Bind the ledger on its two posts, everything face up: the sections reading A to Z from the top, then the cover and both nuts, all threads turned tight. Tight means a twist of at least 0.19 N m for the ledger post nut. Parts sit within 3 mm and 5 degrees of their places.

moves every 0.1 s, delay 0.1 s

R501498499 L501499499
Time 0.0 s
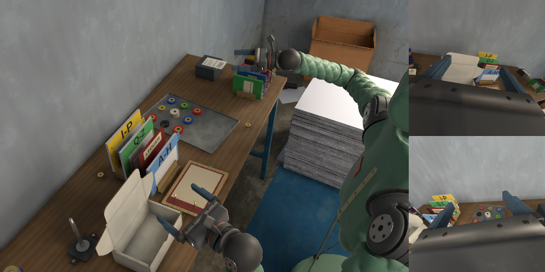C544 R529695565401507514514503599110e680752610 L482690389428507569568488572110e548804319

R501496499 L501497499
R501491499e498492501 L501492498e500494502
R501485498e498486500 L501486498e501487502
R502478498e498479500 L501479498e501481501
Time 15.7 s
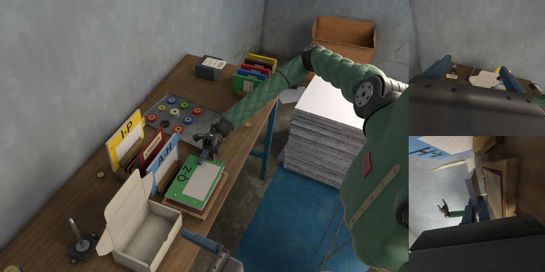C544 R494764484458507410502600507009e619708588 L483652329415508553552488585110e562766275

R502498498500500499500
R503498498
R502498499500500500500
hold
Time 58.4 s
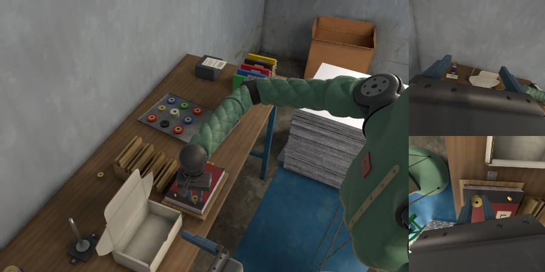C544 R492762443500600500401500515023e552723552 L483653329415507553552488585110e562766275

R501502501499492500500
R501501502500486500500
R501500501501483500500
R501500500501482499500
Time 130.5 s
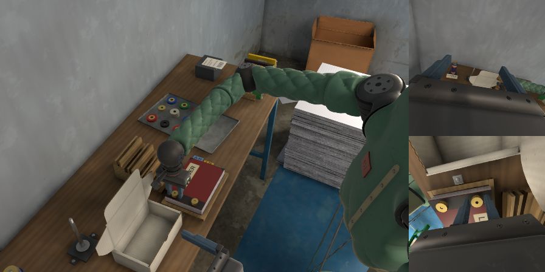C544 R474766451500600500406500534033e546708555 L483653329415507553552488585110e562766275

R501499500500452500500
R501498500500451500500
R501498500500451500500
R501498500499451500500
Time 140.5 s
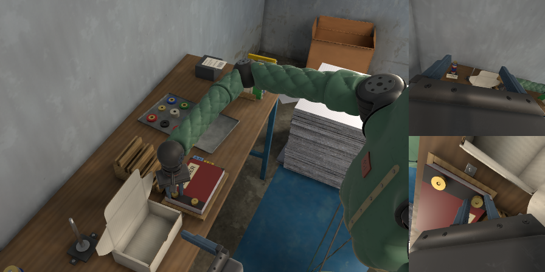C544 R473766451500600500409500459033e545704555 L483653329415507553552488585110e562766275

R501499500500451500500e493488498
R501498500500451499500
R501498500500451499500
R501499500499450499500
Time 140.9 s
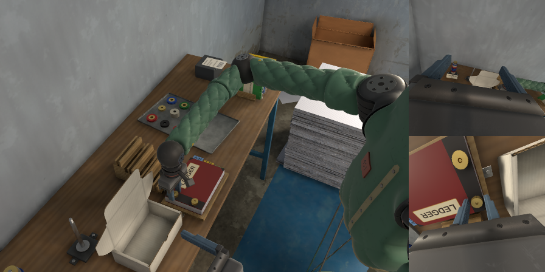C544 R473766450500600500467501406033e543698556 L483653329415507553552488585110e562766275

R501498501499451500500
R501498501500451500500
R501499500500450500500
R501499500500461500500
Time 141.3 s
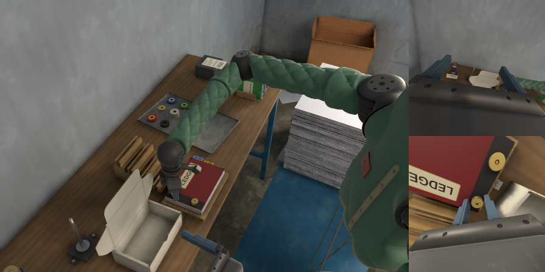C544 R473766451500600500528500404033e542695556 L483653329415507553552488585110e562766275

R501499500500480500500
hold
hold
R501498501500500500467
hold
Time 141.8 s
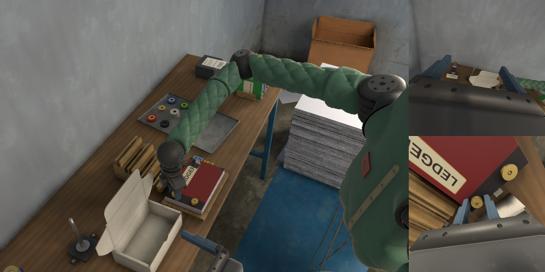C544 R473766451500600500553500415033e542694556 L483653329415507553552488585110e562766275

hold
hold
R501499500500504500500
R501499500500520500500
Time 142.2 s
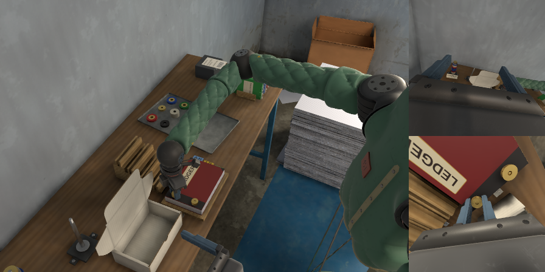C544 R473766451500600500553500415023e542694556 L483653329415507553552488585110e562766275

R501499500500538501500
R501499500500548501500
R501499500500549500500
R501499500500550500500e499509496
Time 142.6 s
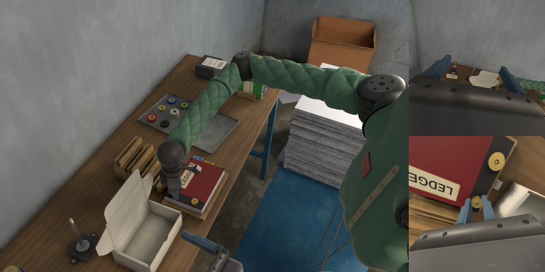C544 R473766451500600500510500401023e543697556 L483653329415507553552488585110e562766275

R501499500500550500500
R501499501501549500500
R501499501501549500500
R501499501501550500500
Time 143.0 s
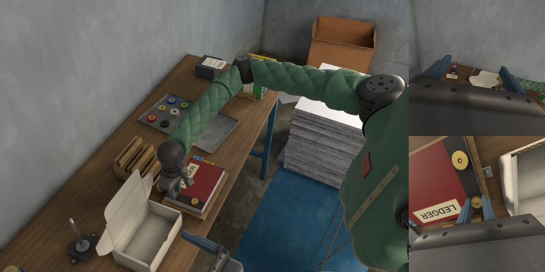C544 R473766450500600500442500418023e543700556 L483653329415507553552488585110e562766275

R501499501501549500500
R501499501501550500500
R501499501501549500500
R501499501501549501500
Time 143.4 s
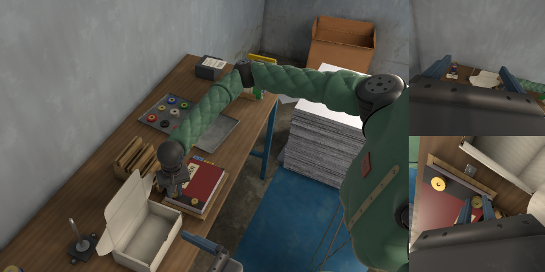C544 R473766450500600500403500477023e545705555 L483653329415507553552488585110e562766275

R501499501501546501500e499508496
R501499501500530500500
hold
hold
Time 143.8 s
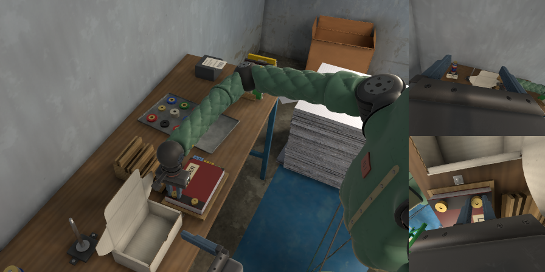C544 R473766450500600500407500536023e545708555 L483653329415507553552488585110e562766275

hold
R502499501500500500510
hold
hold
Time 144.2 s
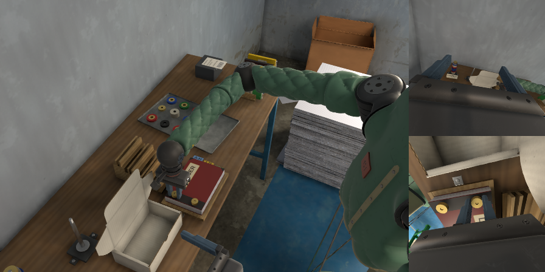C544 R473766451500600500408500539033e546708555 L483653329415507553552488585110e562766275

hold
R501498499500489500500
R500498499500470500500
R500499500500455500500
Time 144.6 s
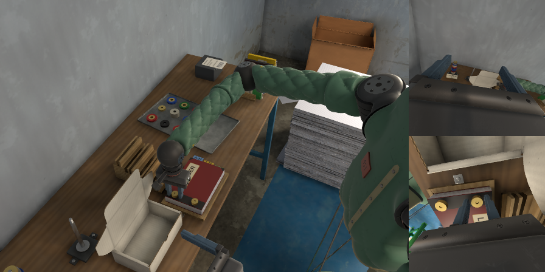C544 R473766451500600500404500528033e546707555 L483653329415507553552488585110e562766275

R501499500500451500500
R502498500500450500500
R501498500500451500500
R501499501499450500500
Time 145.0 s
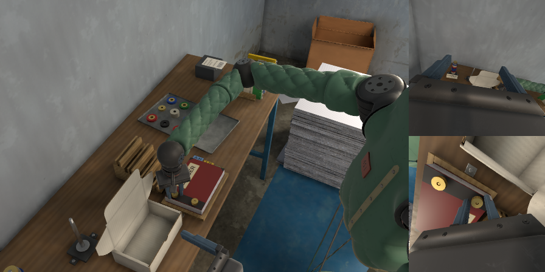C544 R473766451500600500409500459033e544704555 L483653329415507553552488585110e562766275

R501498501499451500500
R501498500500450500500
R501499500500450500500
R501499500500450500500e493491496
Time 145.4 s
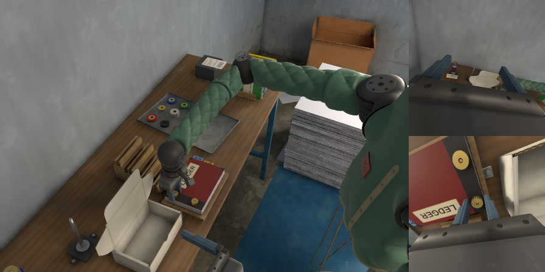C544 R473766450500600500459500409033e544700556 L483653329415507553552488585110e562766275

R501499501500451499500
R501497500500451500500
R501498500500450500500
R501499500500462500500
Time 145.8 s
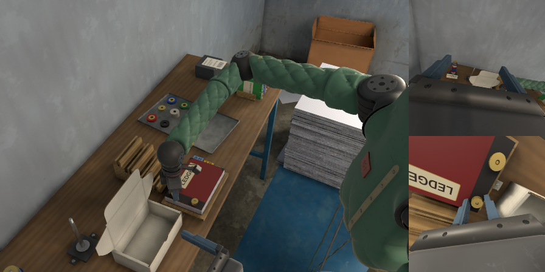C544 R473766451500600500537500407033e542695556 L483653329415507553552488585110e562766275

R501499500500481500500
hold
hold
R501498501500500500467
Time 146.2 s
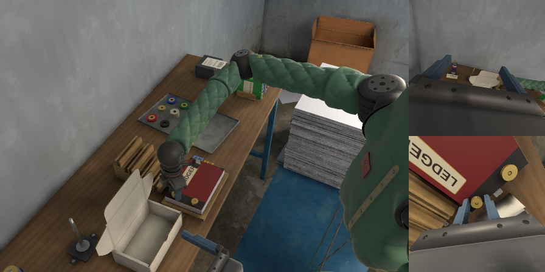C544 R473766451500600500553500415033e542694556 L483653329415507553552488585110e562766275

hold
hold
hold
R501499500500504500500
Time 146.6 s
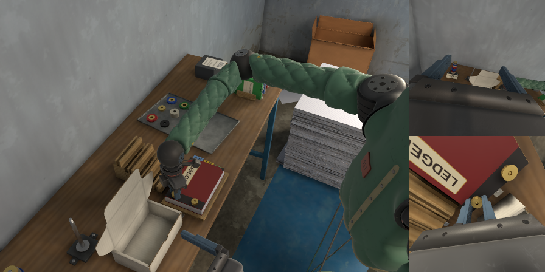C544 R473766451500600500553500415023e542694556 L483653329415507553552488585110e562766275

R501499500500520500500
R501499500500538500500
R501499500500547500500e498507496
R501499500500549500500
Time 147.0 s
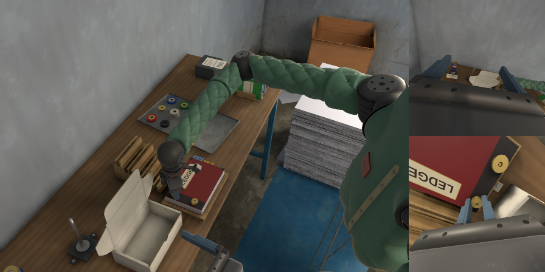C544 R474766451500600500518500402023e542696556 L483653329415507553552488585110e562766275

R501499500500549500500
R501499500501550500500
R501499501501549500500
R501499501501550501500
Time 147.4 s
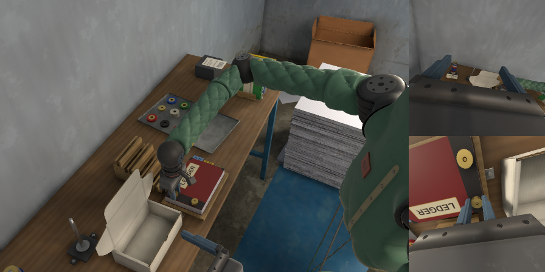C544 R473766450500600500450500413023e543699556 L483653329415507553552488585110e562766275

R501499501500550501500
R501499501500550500500
R501499501500550500500
R501499501501550500500
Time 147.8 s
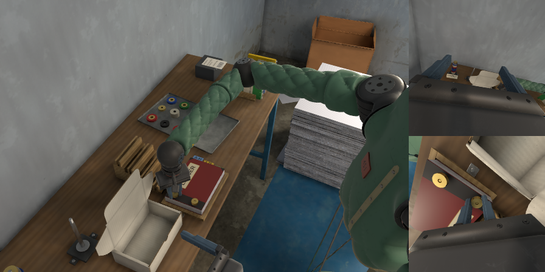C544 R473766450500600500405500468023e544703556 L483653329415507553552488585110e562766275

R501499501501549500500
R501499501500547500500
R501499501500529500500
hold
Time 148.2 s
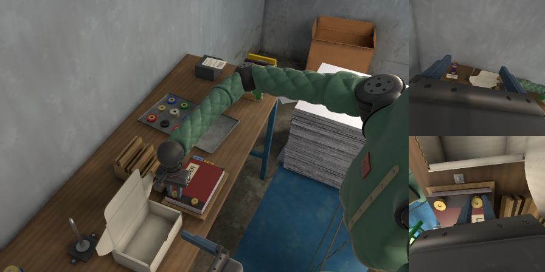C544 R473766451500600500407500536023e546708555 L483653329415507553552488585110e562766275

hold
hold
R501499500500501500510
hold
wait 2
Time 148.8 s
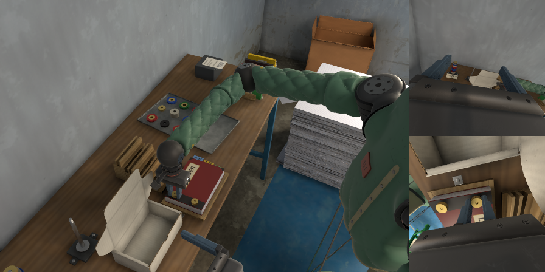C544 R473766451500600500407500538024e546708555 L483653329415507553552488585110e562766275

hold
hold
R501498500500488500500e496495498
R501498500500467500500
R501498500500451500500
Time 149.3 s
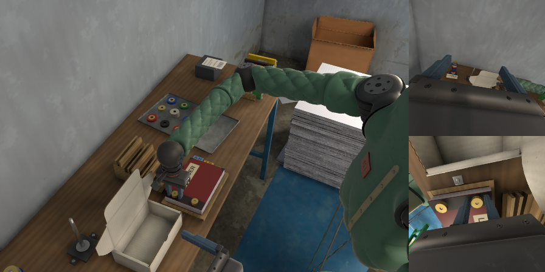C544 R473766451500600500405500532033e546708555 L483653329415507553552488585110e562766275

R502499500500446500500
R501499500500446500500
R501499500500445500500
R501498501500445500500
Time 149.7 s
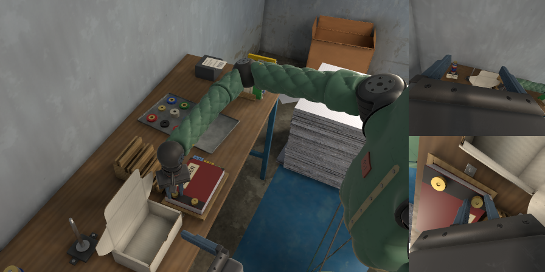C544 R473766450500600500409500459033e544703555 L483653329415507553552488585110e562766275

R501498501499445500500
R501499500499445499500
R501498500500446500500
R501498500500444500500e493489497
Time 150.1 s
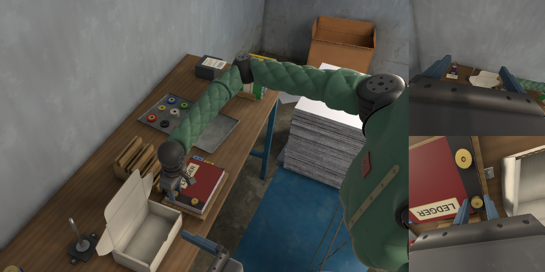C544 R473766451500600500465500406033e543699556 L483653329415507553552488585110e562766275

R501499501500445500500
R501498501500445500500
R501499500500445500500
R501498500500456500500
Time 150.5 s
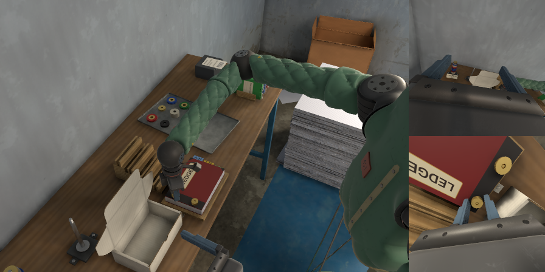C544 R473766451500600500552500415033e542693556 L483653329415507553552488585110e562766275

R501499500500479500500
hold
hold
R501498500500500500467
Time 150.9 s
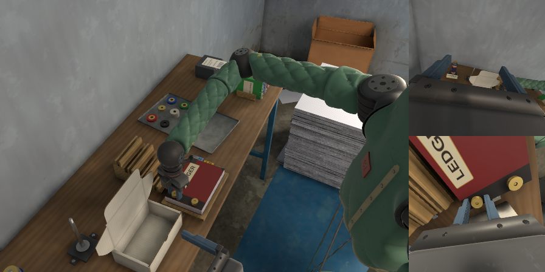C544 R473766451500600500575500433033e542693556 L483653329415507553552488585110e562766275

hold
hold
hold
R501499500500504500500
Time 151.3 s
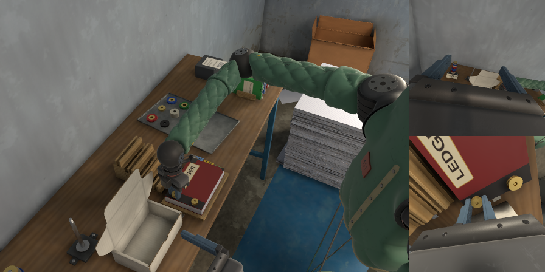C544 R473766451500600500575500434023e541693556 L483653329415507553552488585110e562766275

R501499500500522500500
R501499500500543500500
R501499500500553500500
R501499500500555500500e499509496
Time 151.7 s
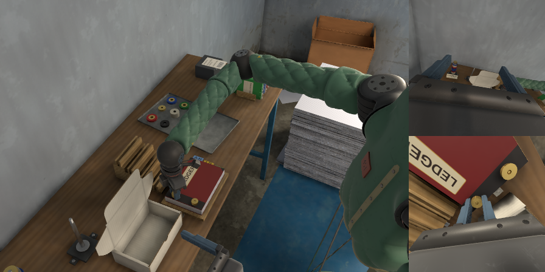C544 R473766451500600500543500410023e542694556 L483653329415507553552488585110e562766275

R501499500500556500500
R501499500500555500500
R501499500500557501500
R501499500501557501500
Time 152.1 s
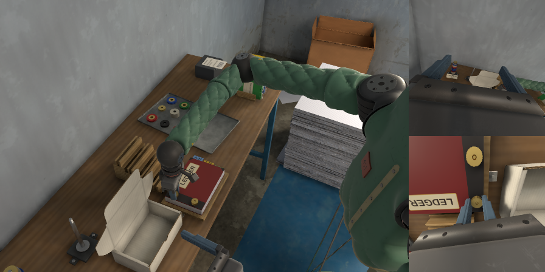C544 R473766451500600500466500406024e543698556 L483653329415507553552488585110e562766275

R502499500500556500500
R501499500500555500500
R501499501500556500500
R501499501501557500500e500511496
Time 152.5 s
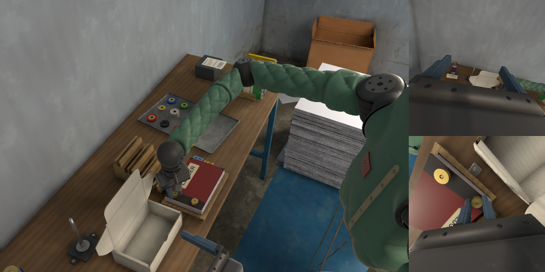C544 R473766450500600500408500460024e544703555 L483653329415507553552488585110e562766275

R501499500500555501500
R502499500500553501500
R501499500500534500500
hold
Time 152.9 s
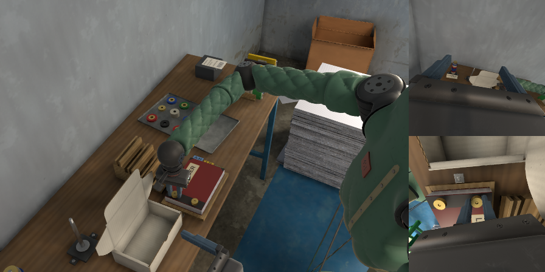C544 R473766451500600500405500533024e546707555 L483653329415507553552488585110e562766275

R501499500500503500500
hold
hold
R501499500500501500521
hold
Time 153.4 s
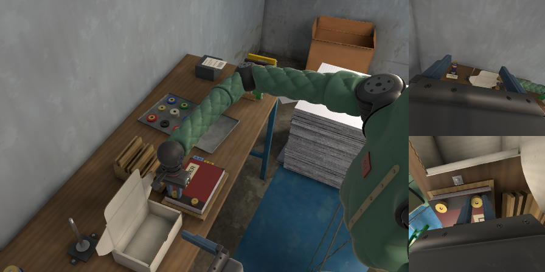C544 R473766451500600500407500537023e546708555 L483653329415507553552488585110e562766275

hold
R501499500
R501496500
R502483501500500501500
R504468503501500502500
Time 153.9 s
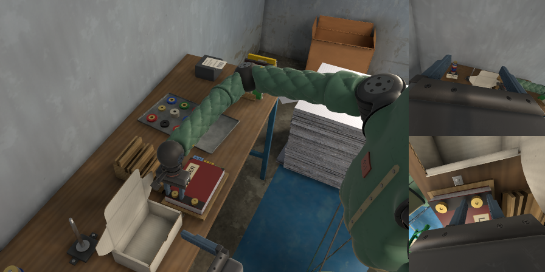C544 R473766451500600500407500538044e546708555 L483653329415507553552488585110e562766275

R510458508501500506500
R516456515501500510506
R519458524501500514500
R521464529502500516511
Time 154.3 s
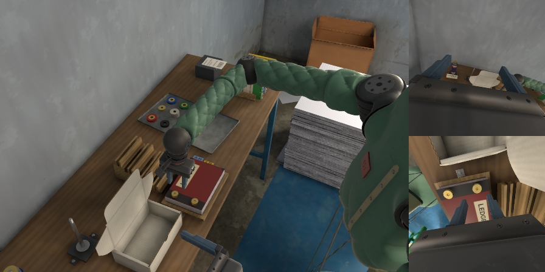C544 R477751454492600501408492538044e549701561 L483653329415507553552488585110e562766275

R521466531502500517500
R521466532502500517505
R521466531502500517500
R520468528502500516500
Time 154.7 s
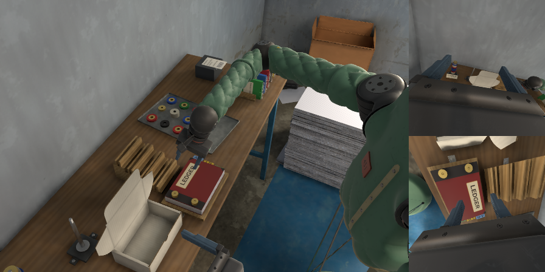C544 R485736467468595503413469537060e565693574 L483652329415507553552488585110e562766275

R513478518502500511500e526487516
R505491507
hold
hold
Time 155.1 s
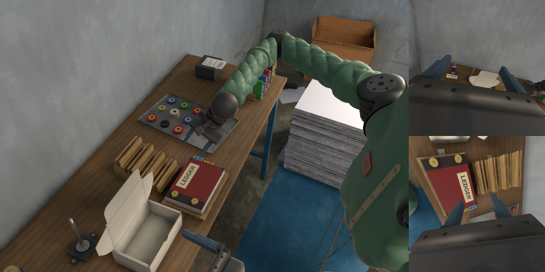C544 R490728475453588505419455536060e577687582 L483652329415507553552488585110e562766275

hold
hold
R503498499
R502498498
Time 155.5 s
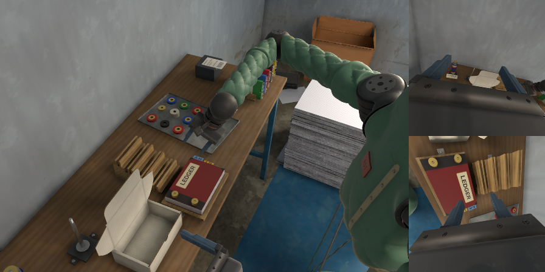C544 R490728475453588505419455536060e578687582 L483653329415507553552488585110e562766275

hold
hold
hold
hold
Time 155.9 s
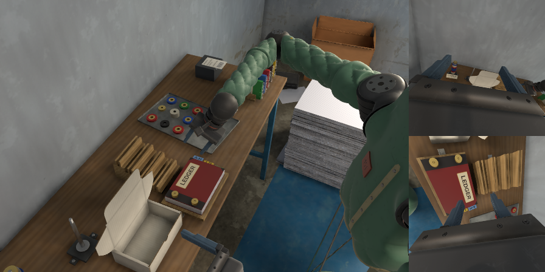C544 R490728475453588505419455536060e577688582 L483653329415507553552488585110e562766275

hold
hold
hold
hold
